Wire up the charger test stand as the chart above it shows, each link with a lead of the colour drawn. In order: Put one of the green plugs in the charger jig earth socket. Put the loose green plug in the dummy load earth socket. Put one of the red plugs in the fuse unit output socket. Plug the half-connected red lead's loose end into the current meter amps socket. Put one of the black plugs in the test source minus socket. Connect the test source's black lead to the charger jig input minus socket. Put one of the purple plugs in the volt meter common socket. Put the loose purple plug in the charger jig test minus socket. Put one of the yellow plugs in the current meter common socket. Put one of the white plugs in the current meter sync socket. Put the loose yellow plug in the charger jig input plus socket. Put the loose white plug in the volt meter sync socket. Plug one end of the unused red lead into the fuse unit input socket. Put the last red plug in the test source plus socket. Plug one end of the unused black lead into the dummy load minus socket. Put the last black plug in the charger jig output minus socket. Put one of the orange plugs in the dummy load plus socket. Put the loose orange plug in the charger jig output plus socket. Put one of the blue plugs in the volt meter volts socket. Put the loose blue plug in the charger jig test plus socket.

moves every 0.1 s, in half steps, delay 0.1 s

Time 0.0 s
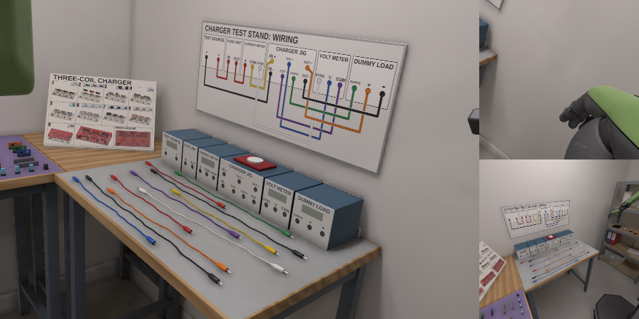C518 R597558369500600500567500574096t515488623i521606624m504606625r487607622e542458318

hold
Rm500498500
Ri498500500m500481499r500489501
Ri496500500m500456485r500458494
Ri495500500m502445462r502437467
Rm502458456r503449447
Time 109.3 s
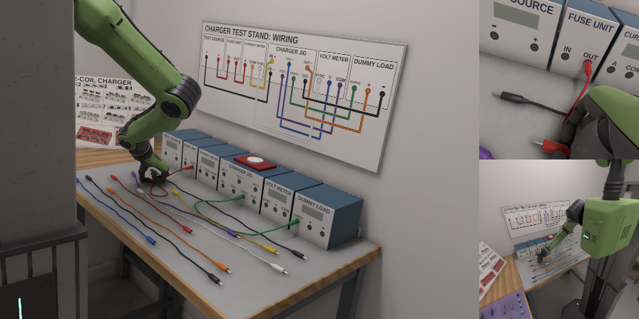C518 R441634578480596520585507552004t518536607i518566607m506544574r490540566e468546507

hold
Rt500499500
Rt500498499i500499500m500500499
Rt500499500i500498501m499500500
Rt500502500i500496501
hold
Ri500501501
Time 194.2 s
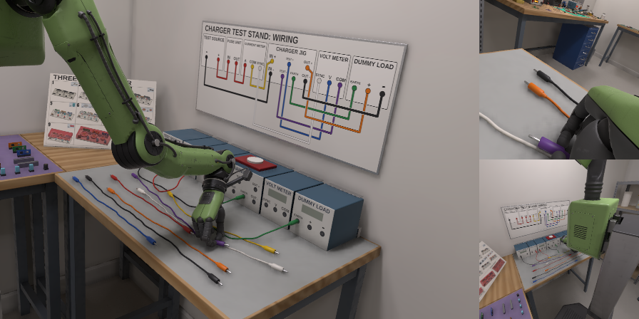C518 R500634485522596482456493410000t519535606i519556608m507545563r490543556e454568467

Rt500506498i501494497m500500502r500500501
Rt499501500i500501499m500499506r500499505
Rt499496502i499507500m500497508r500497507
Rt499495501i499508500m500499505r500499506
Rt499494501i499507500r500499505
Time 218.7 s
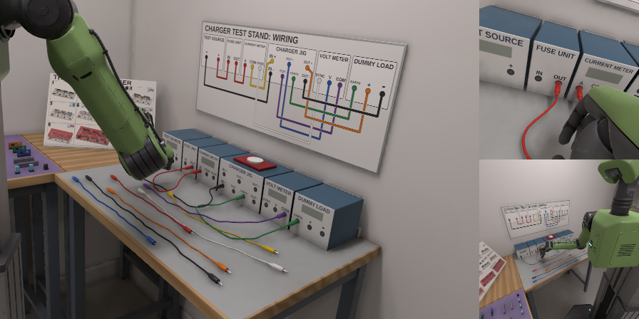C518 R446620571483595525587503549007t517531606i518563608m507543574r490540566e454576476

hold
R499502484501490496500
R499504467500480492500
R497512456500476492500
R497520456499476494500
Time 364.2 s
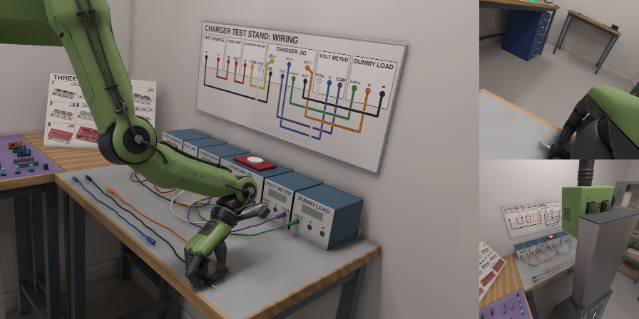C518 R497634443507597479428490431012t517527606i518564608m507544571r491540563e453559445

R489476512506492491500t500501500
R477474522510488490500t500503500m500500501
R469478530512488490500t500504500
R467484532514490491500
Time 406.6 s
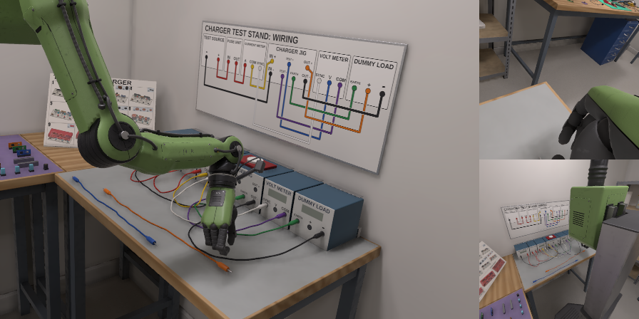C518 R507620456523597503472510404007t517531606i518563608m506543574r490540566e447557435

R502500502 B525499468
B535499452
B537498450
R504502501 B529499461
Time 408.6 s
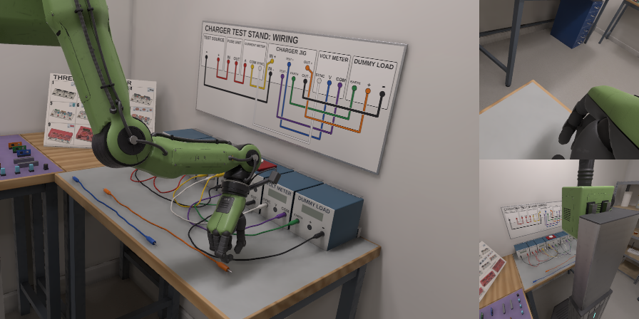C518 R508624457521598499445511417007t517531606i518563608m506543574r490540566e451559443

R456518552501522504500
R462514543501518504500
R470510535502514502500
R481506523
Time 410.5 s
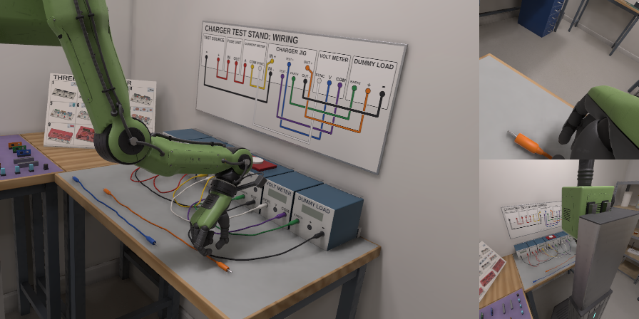C518 R500628466514599495432506427007t517531606i518563608m506543574r490540566e451560453

R510520492494504511500
R508518493496504509500
R503518495496504507500
R501516496
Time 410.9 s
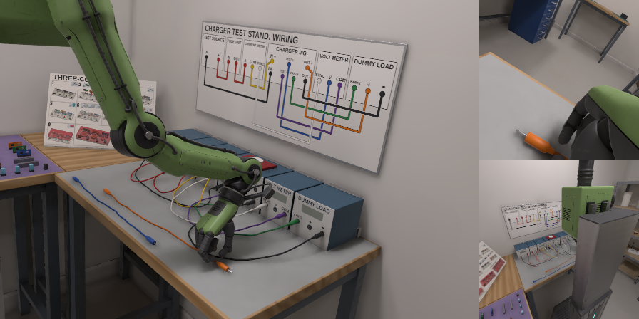C518 R501633464507599490429498429007t517531606i518563608m506543574r490540566e457558458

R500514500500502502500
R500512500
hold
R498504500
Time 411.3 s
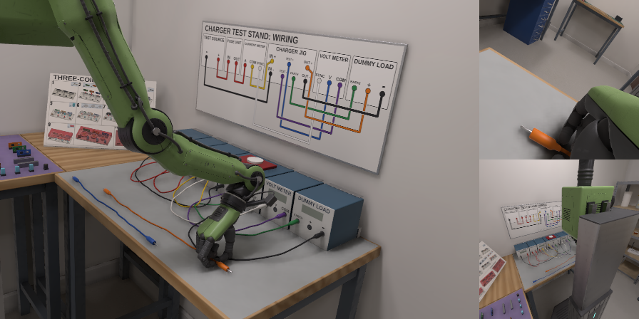C518 R502635464505599490428497430006t517532606i518563608m506543574r490540566e459557459

Rt500500501i500499500
hold
Rt500503501i500496500
Rt500504501i501495500
R498504498i501495500
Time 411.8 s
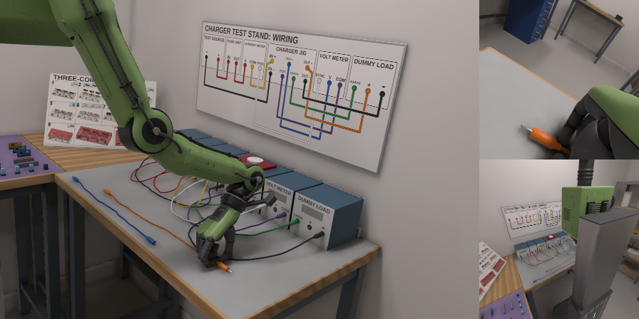C518 R502635464506599490428497430004t518533606i518560608m506543574r490540566e459557459

Ri501495500
Ri500495500
Rt499502500i500495500
Rt499497500i500495499
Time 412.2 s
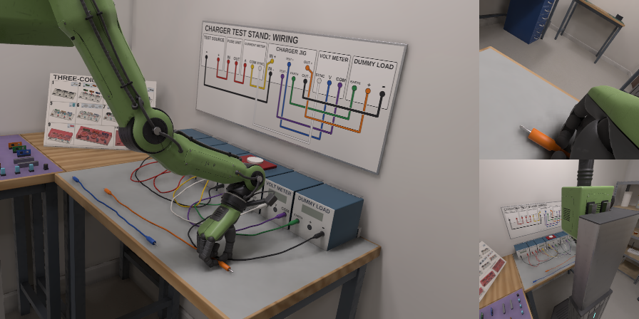C518 R502635464506599490428497430000t518536606i519554608m506543574r490540566e459557459

Rt500501499i500498499
Rt500505498i501496497m500500498r500501498
Rt501508497i502494496m500500497r500500497
R498500498t501508497m500500497r500500497
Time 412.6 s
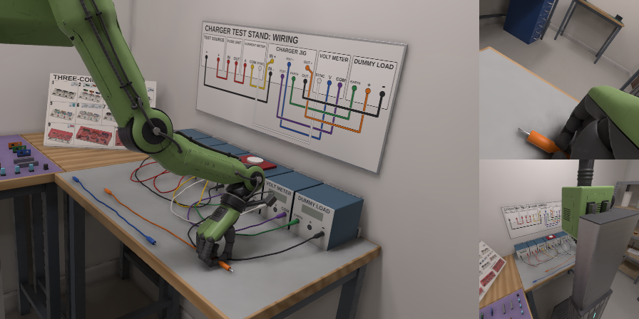C518 R502635464505599490428497430000t518536605i519552607m507543573r490540565e459557459

R500492498m500500497r500500497
R507480495500496498500t500506498i499494497m500500497r500500497
R525464487503488495500t500503499i498496499m500500497r500500497
R544454474508478493500i499497499m500500497r500500497
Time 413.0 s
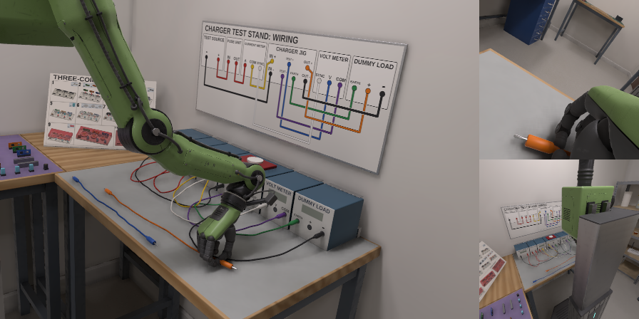C518 R503633463506599490430498429000t518537606i520552607m507543569r490540561e458558456

R570454459509466496500i500496498m500500497
R583458454510458500500m500501498r500501498
R580464457510454502500
R566470467509456504500
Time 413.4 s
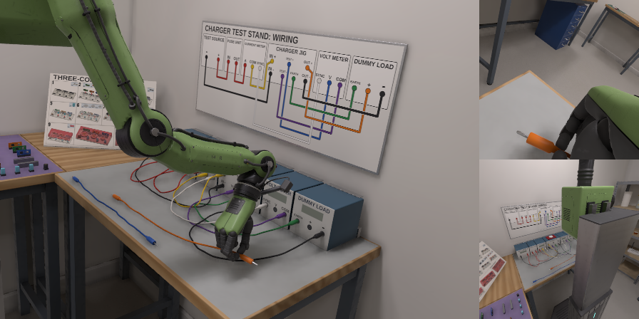C518 R517624456509600499449504414000t517536606i519552608m507544566r490541558e462555448

R548478473505462505500
R533482480503470505500
R517490489502482502500
hold
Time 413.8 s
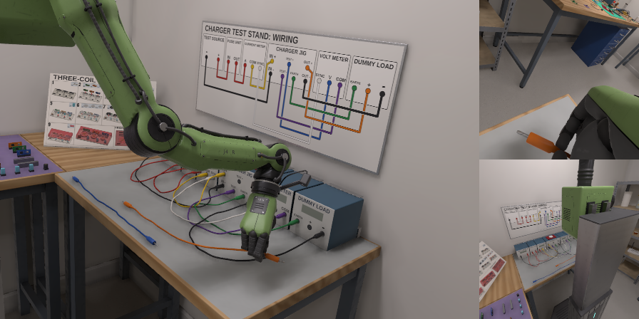C518 R526619451505600505472507404000t517536606i519552608m507544565r490541558e465553444

hold
hold
B500500501
B500500510
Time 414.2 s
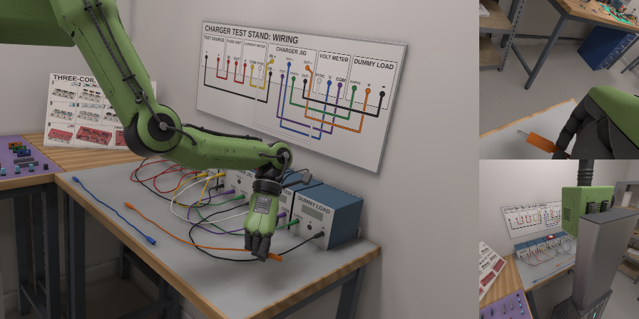C518 R526619451505600506473507404000t517536606i519552608m507544565r490541558e465553444

B500500525
B500500544
R501498504 B500500558
B500500568
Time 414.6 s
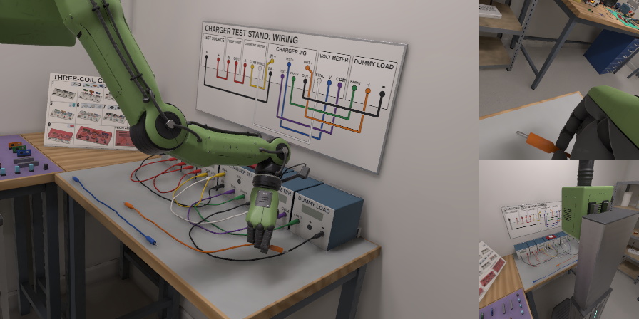C518 R528619467505600506484507402000t517536606i519552608m507544565r490541558e468553453

B500500570
B500500566
B500500555
B499500541
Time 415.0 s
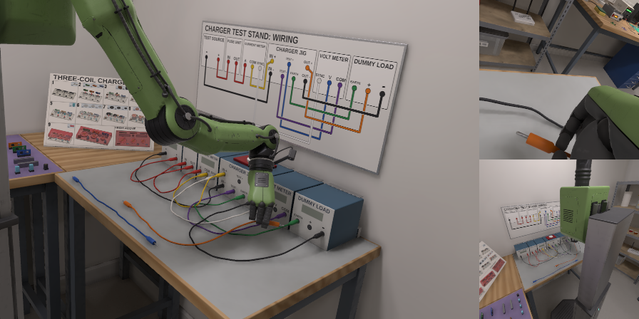C518 R528619495503600507502507400000t517536606i519552608m507544565r490541558e471553470

B499500523
hold
R500500498
R500502498
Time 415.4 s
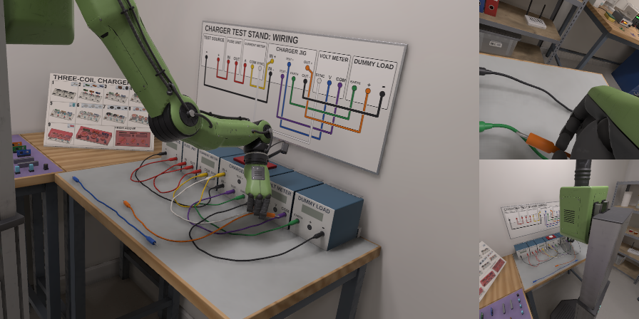C518 R527619500503600507506507400000t517536606i519552608m507544565r490541558e471553474

hold
hold
hold
R519494496503488496500
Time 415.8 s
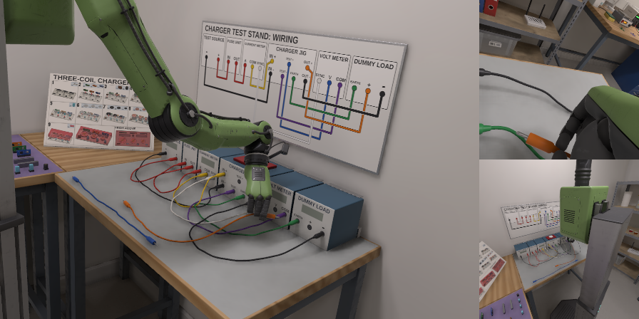C518 R527619500503600507506507400000t517536606i519552608m507544565r490541558e471553473

R537490489506476493500
R547492479506464489500
R542500476507458487500
R535506468505452487500
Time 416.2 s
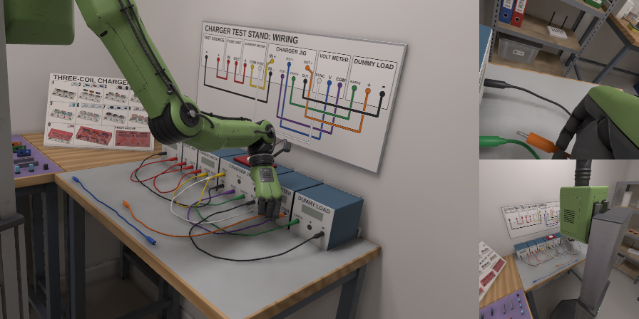C518 R535618497507599512529510405000t517536606i519552608m507544565r490541558e472552465

R530508465503450486500
R537510461500450488500r500501500
R547512463498456489500i501496498
R547522481499470496500
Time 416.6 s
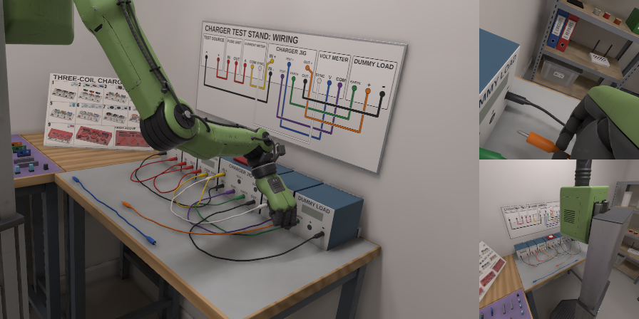C518 R543620489511598516560506420000t517536606i519552608m507544565r490542558e471550452

R540528502502484500500t501505498i501495497m500500499
R531524517504494503500r500501499
R521514517t501506497i501494496m500501498r500501498
R510506510502500500500t501505498i501495497
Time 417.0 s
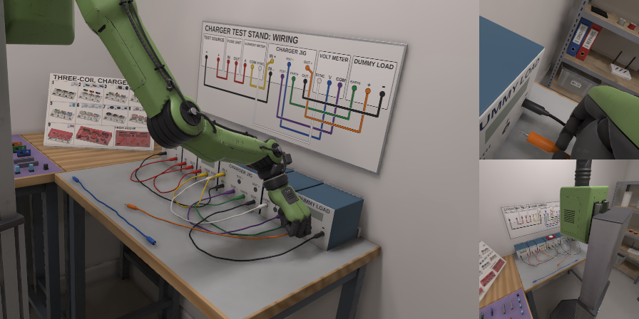C518 R550625491508598518566508425000t517536606i519552608m507544564r490543557e474550458

Rt501504499i501496498
R498500498500500500500m500500501r500500501
Rm500499501r500499501
hold
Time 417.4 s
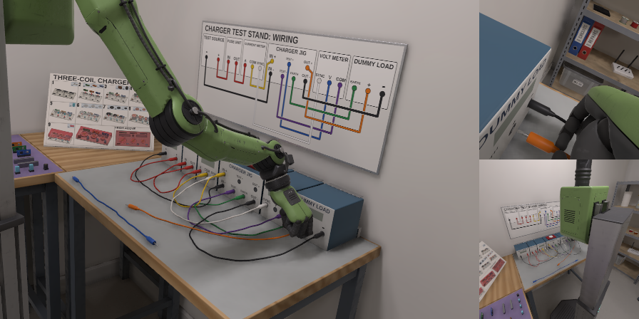C518 R550626491508598518566509425000t517536606i519552608m507545564r490543557e474550459

hold
R500502500498498502500
R502502500
R504502503
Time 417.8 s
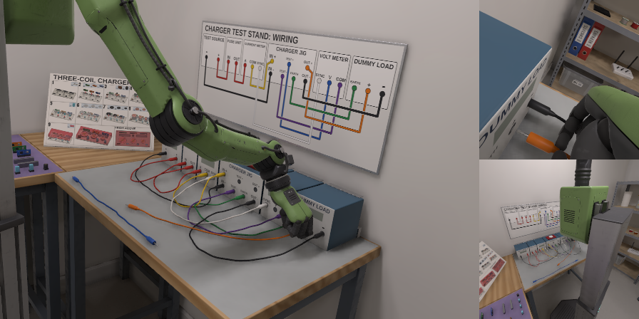C518 R550626491507598518566508426000t517536606i519552608m507544564r490542557e475550460

R505500505500500500500
R505498507
R505498507500500500500
R505500505
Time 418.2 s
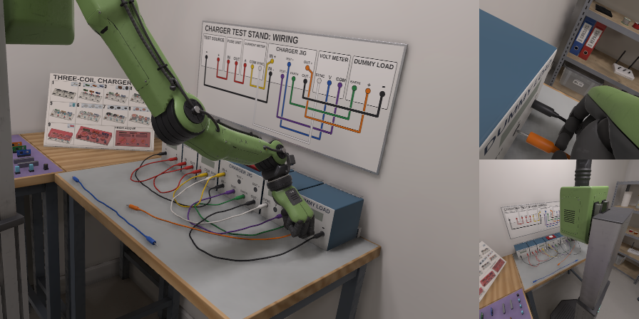C518 R551626492507598518566509426000t517536606i519552608m507544564r490542557e475549461

R505500503500500500500
hold
hold
hold
R508500510500502502500
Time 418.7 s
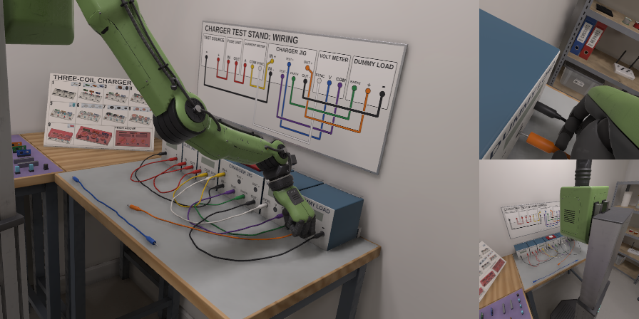C518 R552626493507598518566509426000t517536606i519552608m507544564r490542557e476549462

R515498515499504504500
R516496520501502504500m500500501r500500501
R517496518t501505498i501494497m500501500r500501500
R516496520t502506497i501494496m500501499r500501499
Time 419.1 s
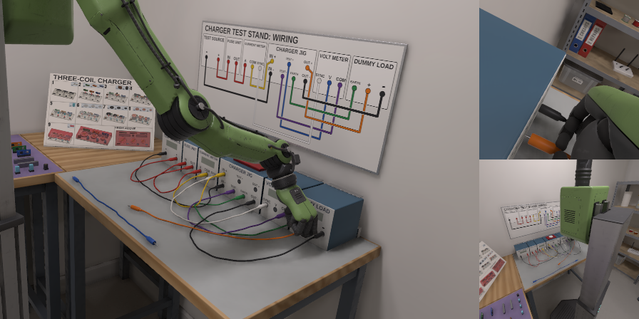C518 R554626494504598518565511424000t516536606i519553609m507544565r490542558e478548467

R518494520502500500500t502507497i501492495
R518492522t502508496i501491494
R519490524502498498500t503508496m500500499
R517492524502498498500r500500499
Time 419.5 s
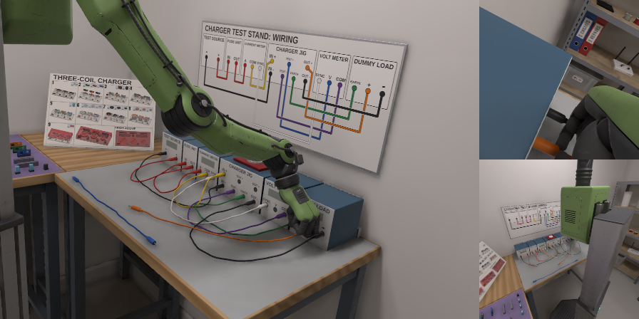C518 R555626495503598518564512424000t514537606i520553609m507545564r490543556e479547470

R514494521
R502500509
R494500501500498498500
R494500501
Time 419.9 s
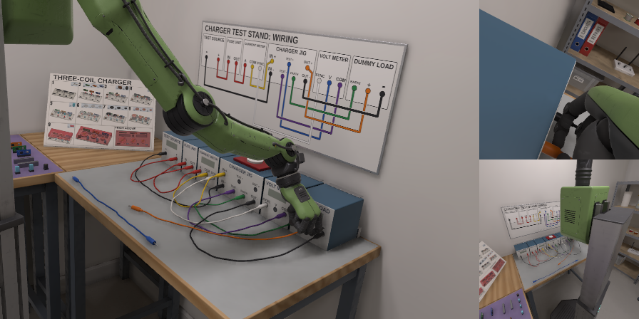C518 R556625496504598518564512424000t513536606i523554610m507545563r490543556e479547469

R496500501
R498500502500500500500
hold
Rt504509496
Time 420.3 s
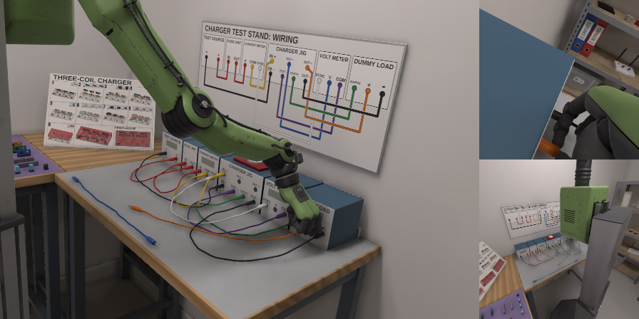C518 R555626496504598518565511425000t514536606i523554610m507545563r490543556e479547468

Rt504506497i498493494m500499502r500499502
Rt503500499i496501497m500500506r500499505
Rt503496500i496507498m500498508r500498509
Rt503495501i497508499m499499509r500498508
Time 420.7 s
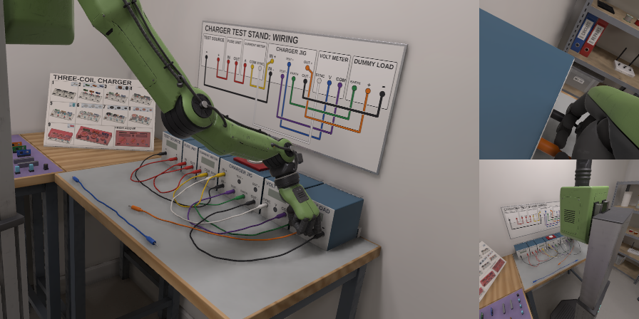C518 R555626496504598518565511425000t516535605i520556607m507544568r490542561e479547468

Rt503495501i498507500r500499505
R500500500t501498500i499503500m500500503
Rr500500501
R498496498
